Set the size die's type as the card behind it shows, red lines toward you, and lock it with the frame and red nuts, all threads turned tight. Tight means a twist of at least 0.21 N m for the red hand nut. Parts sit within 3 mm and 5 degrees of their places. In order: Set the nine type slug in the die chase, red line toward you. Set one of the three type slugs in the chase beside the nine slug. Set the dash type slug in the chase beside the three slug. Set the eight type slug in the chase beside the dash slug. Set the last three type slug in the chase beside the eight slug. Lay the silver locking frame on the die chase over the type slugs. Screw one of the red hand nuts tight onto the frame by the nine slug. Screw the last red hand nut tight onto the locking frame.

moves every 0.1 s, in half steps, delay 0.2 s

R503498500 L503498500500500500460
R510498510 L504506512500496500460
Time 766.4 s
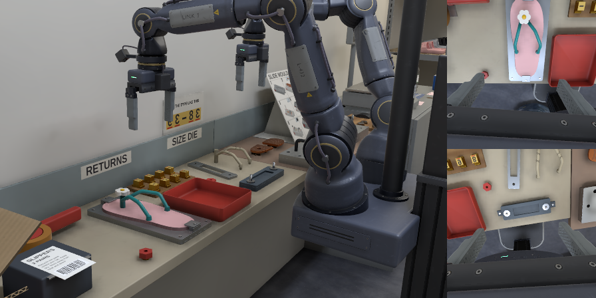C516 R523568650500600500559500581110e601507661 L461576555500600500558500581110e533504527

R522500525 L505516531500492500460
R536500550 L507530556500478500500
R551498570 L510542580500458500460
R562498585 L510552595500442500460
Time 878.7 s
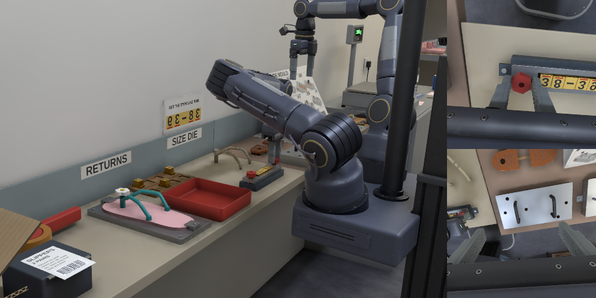C516 R570568715500600500559500581110e629504663 L545629662500600500433500426031e504555597

L500500497500610500500
L500500497500604500510e494520501
L500500497500566500509
L500500497500526500500
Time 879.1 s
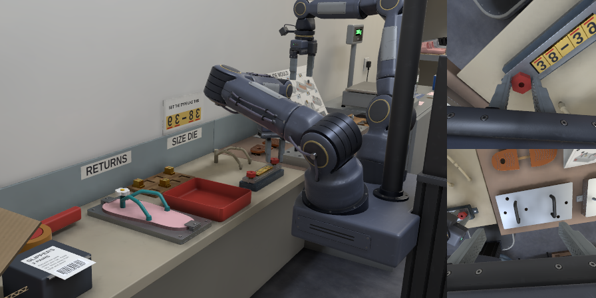C516 R570568715500600500559500581110e629505663 L545629662500600500400500496031e503559597

hold
hold
hold
L502500497500492500500
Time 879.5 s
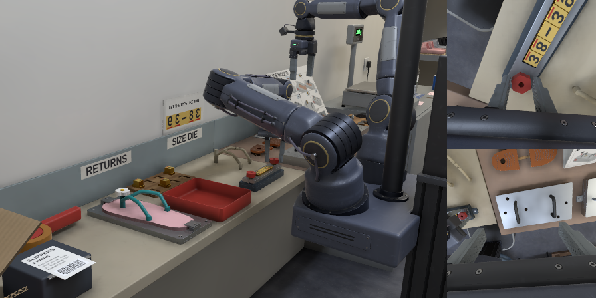C516 R570568715500600500559500581110e629505663 L545629662500600500401500516040e502560597

L502498497500454500500
L501498498500414500500e504488501
L501498498500392500500
L501498498500386500500e504484498
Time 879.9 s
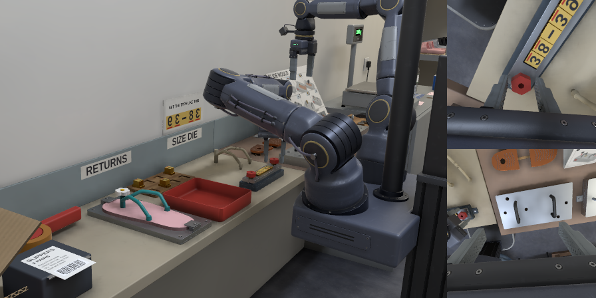C516 R570568715500600500559500581110e629505663 L545629662500600499400500503040e503559597

L501496498502388501500
L501498498502388501500e507482500
L500498497500386500500
L500500497500386500500
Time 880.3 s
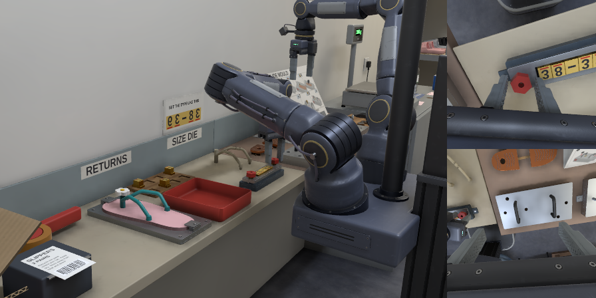C516 R570568715500600500559500581110e629505663 L545629662500600500428500431040e504556597

L501498498500384500500e509482501
L501498498500388500500
L500498497500388500500
L500498497500390500500e512480501
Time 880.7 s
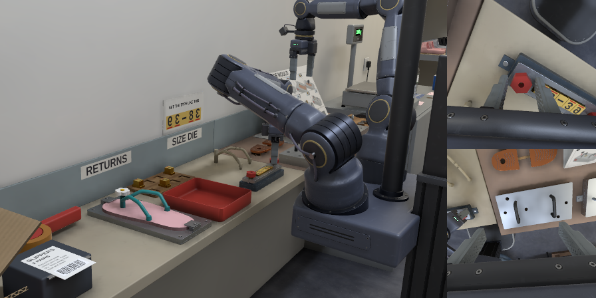C516 R570568715500600500559500581110e629504663 L546629662500600500512500401040e506550597

L501498498500390500500
L500500497500388500500
L500498497500386500500e516476501
L502498497500386500500
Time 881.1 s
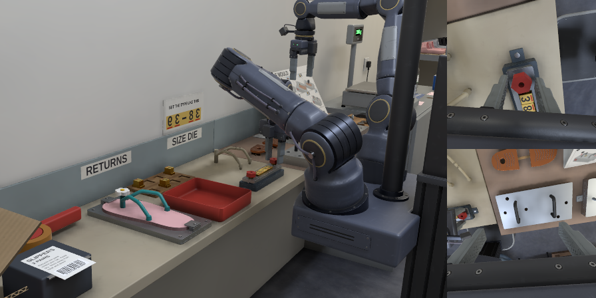C516 R570568715500600500559500581110e629505663 L545629662500600500579500439040e509545597

L500498497500386500500e518480503
L500498497500386500500
L500500497500388500500
L501498498500388500500e521478505
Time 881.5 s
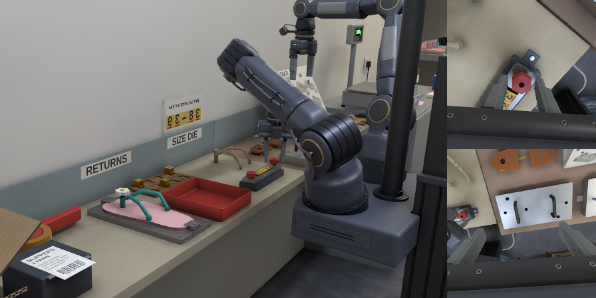C516 R570568715500600500559500581110e629505663 L545629662500600500600500507040e512541597

L501498498500386500500
L500498497500386500500
L501498496500388500500e525478503
L501498496500388500500
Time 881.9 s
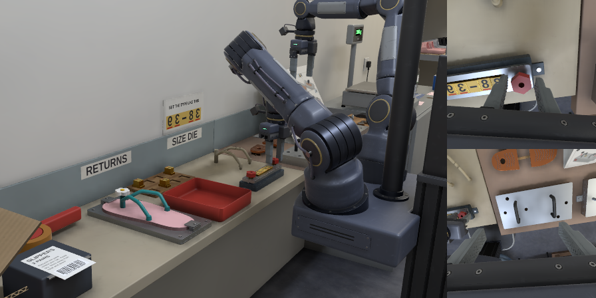C516 R570568715500600500559500581110e629504663 L545629662500600500563500577040e517536598

L501498498500388500500
L501498498499392502460e528482505
L501498498500416500500
L500498497502446501500
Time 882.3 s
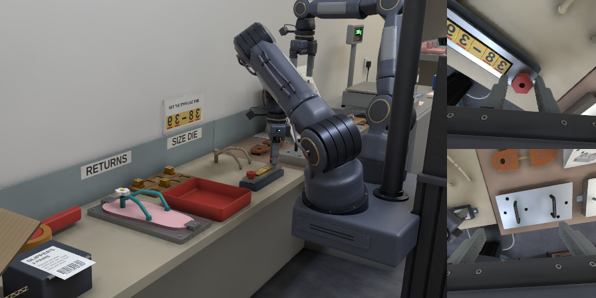C516 R570568715500600500559500581110e629505663 L545629662500600500478500598040e524530599

L500498497502474501500
hold
hold
L500498497500500500500
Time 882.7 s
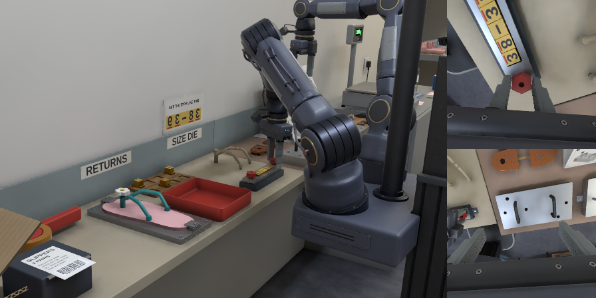C516 R570568715500600500559500581110e629505663 L546629662500600500446500584031e526528599

hold
hold
L500498497500544500500
L500500497500588500500
L500500497500606500500e468524497
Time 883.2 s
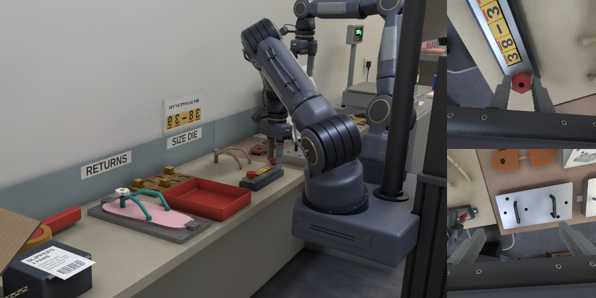C516 R570568715500600500559500581110e629505663 L546629662500600500449500586031e526528599

L500500497500608500500
L500500497500608500500
L500498497500608500500e470528498
L500498497500608500500
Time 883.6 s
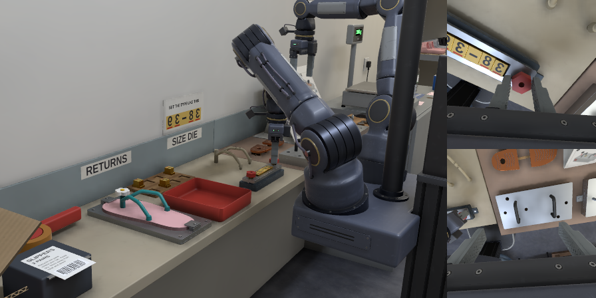C516 R570568715500600500559500581110e629505663 L546629662500600500521500598031e521532598

L500498497500610500500
L500498497500608500500
L500498497500608500500e477528498
L500498497500610500500
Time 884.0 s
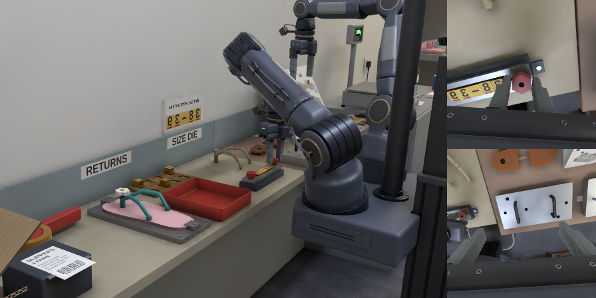C516 R570568715500600500559500581110e629505663 L545629662500600500588500547031e515538598

L500498497501608498500
L500498497500608500500
L500498497498608499500e482530502
L501498498498610499500
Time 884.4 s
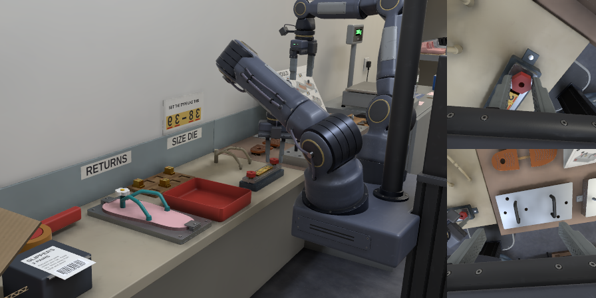C516 R570568715500600500559500581110e629505663 L545629662500600500598500481031e511542597

L501498498500608500500
L501498498501610498500e486526500
L501498498501610498500
L500498497500610500500
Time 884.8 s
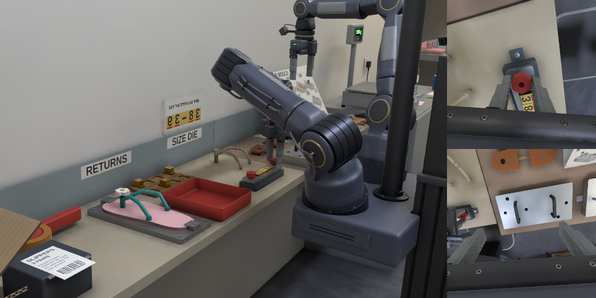C516 R570568715500600500559500581110e629505663 L545629662500600500556500417031e508547597

L500500497500608500500e489524502
L500500497500608500500
L500500497500610500500e490524500
L501498496500610500500
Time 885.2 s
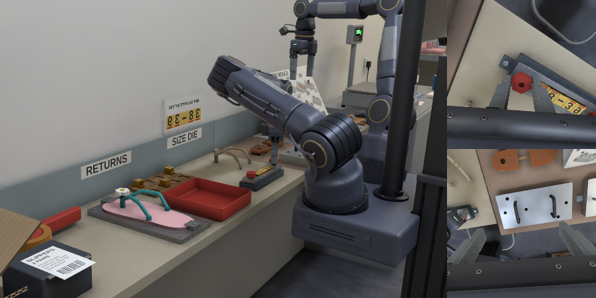C516 R570568715500600500559500581110e629504663 L545629662500600500473500404031e505553597

L501498496500608500500e492524501
L501498496500608500500
L501498496500608500500
L501498496500608500500e494520501
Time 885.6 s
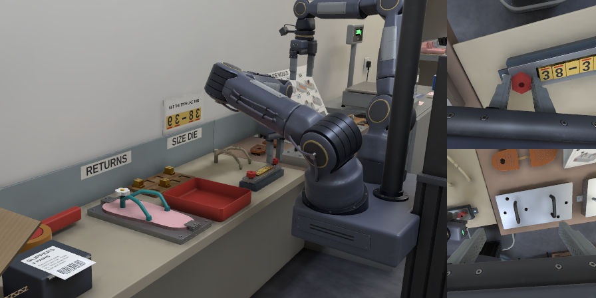C516 R570568715500600500559500581110e629505663 L545629662500600500418500443031e504556597

L501498496498600499510
L500498497498564499500
L500498497500528500500
hold
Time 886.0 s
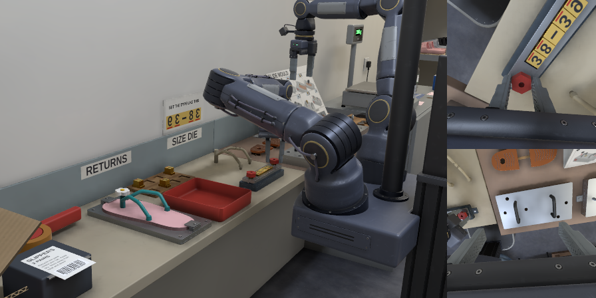C516 R570568715500600500559500581110e629505663 L545629662500600500401500512031e503560597

hold
L502500497
L502500497500492500500
L502500497500456500500e500498500
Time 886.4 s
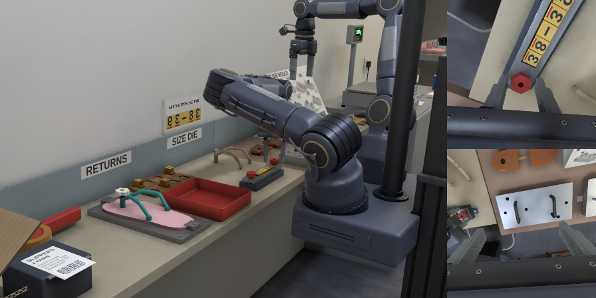C516 R570568715500600500559500581110e629505663 L545629662500600500402500518041e502560597

L501498498500414500500
L501498498500394500500e506486502
L501498498500390500500
L500498497500388500500e506484499
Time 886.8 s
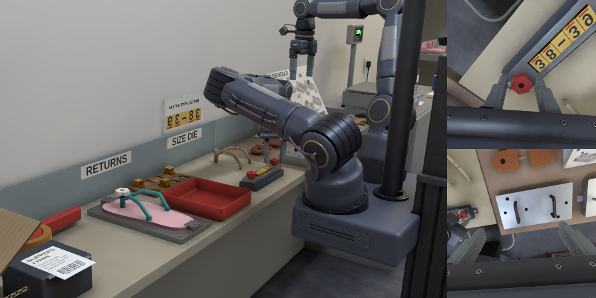C516 R570568715500600500559500581110e629504663 L546629662500600500405500468041e503558598

L500496497502388501500
L500498497500390500500e507482500
L501498498500388500500
L501500498500390500500e509484501
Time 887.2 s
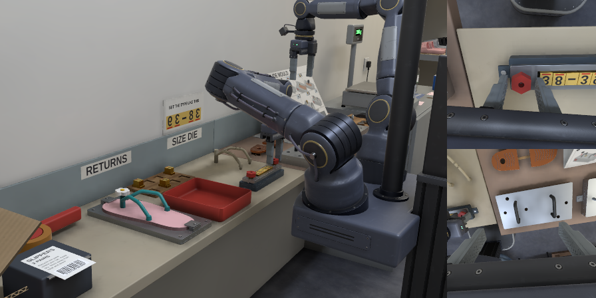C516 R570568715500600500559500581110e629505663 L545629662500600500449500414041e504555597

L502498497500390500500
L500498497500388500500e510482502
L500498497499390502500
L500498497500388500500e512480501
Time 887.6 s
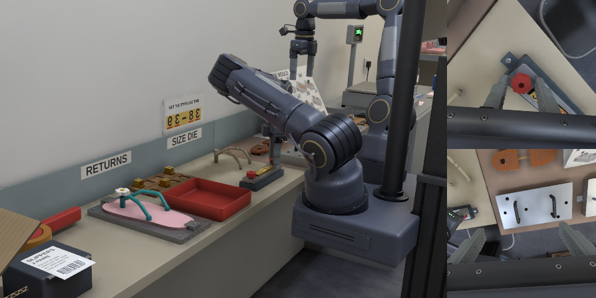C516 R570568715500600500559500581110e629505663 L545629662500600500535500406041e507550597

L501498498500388500500
L500500497500390500500
L500498497500388500500e516476501
L501498496500388500500
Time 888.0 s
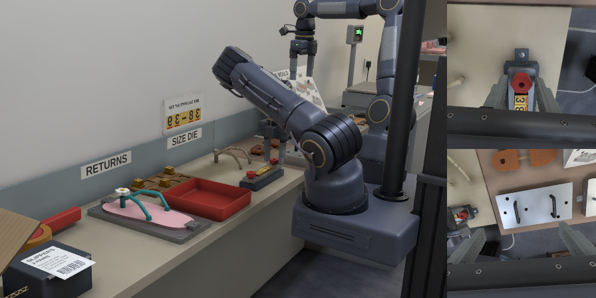C516 R570568715500600500559500581110e629505663 L545629662500600500592500460041e510544597

L501498498500390500500e516480501
L501498498500390500500
L501498498500388500500e518480503
L500498497499388502500
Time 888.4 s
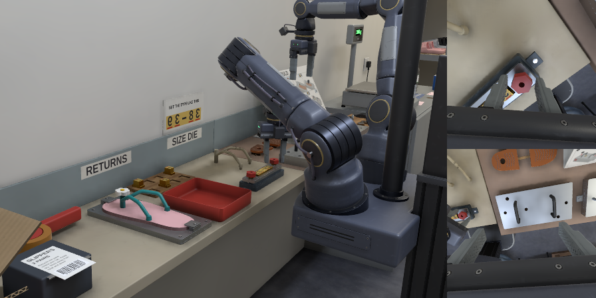C516 R570568715500600500559500581110e629505663 L545629662500600500596500529041e513541597

L500500497499390502500
L501498498500388500500e525476503
L501496498502388501500
L501498496502390501500e523480502
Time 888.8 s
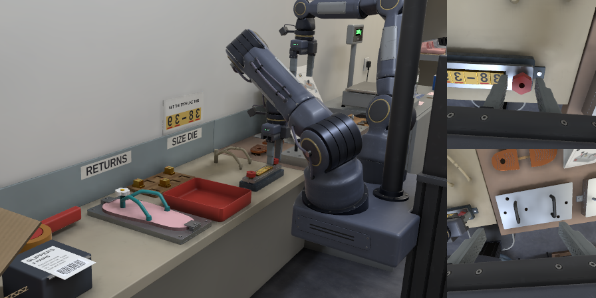C516 R570568715500600500559500581110e629505663 L545629662500600499546501589041e517536598

L501498496500396500460
L500500497500418500500
L500498500500446500500
L501498498500472500500
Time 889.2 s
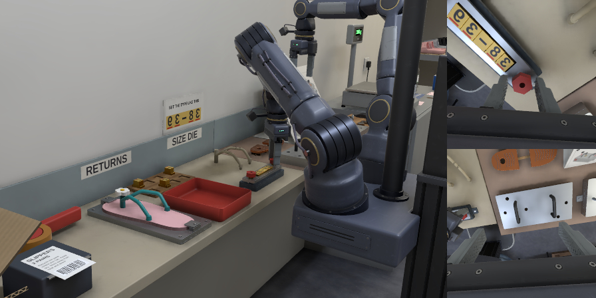C516 R570568715500600500559500581110e629505663 L545629662500600500472501596041e522531598

hold
hold
hold
hold
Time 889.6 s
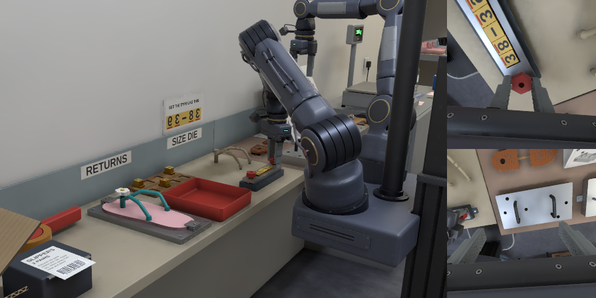C516 R570568715500600500559500581110e629505663 L545629662500600499455501589029e525529599

hold
L500498497500544500500
L500498497500586500500e472520498
L500498497500606500500
L500498497501606498500
L500498497501606498500
